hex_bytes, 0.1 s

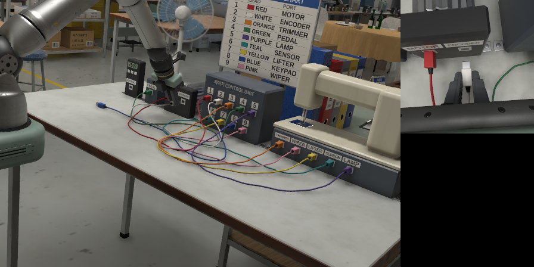R -28 496 1795, 32 87 38, 76 0 -65, 15. Base. Camera 1364, 4 32 95, 99 -14 0

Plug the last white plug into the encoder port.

800800800800800800FFF800800800
